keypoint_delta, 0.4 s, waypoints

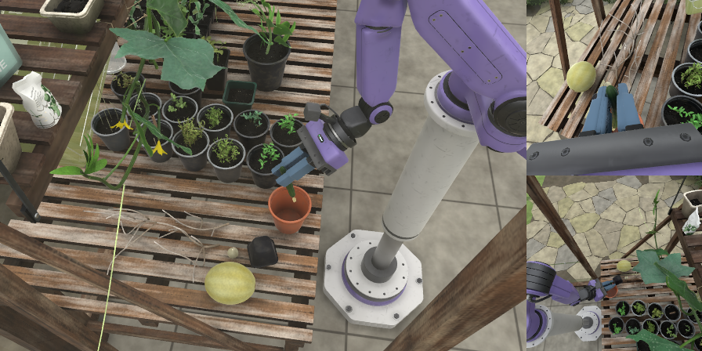R 33 733 481, -76 58 -29, -36 0 93, 14. Camera 931, 0 84 55, 100 1 0

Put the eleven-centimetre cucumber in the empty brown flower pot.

R500548500499501505502501496
